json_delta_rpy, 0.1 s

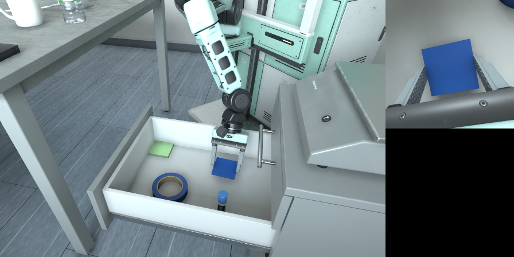R 516 316 41, 30 27 -92, 66 -76 0, 75. Camera 918 763 656, -41 -67 -61, -85 52 0

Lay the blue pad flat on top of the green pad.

{"arm": {"position": {"x": 8.4, "y": -10.3, "z": 4.7}, "rotation": {"roll": 0.0, "pitch": 0.0, "yaw": -5.7}, "grip": 0.65}}
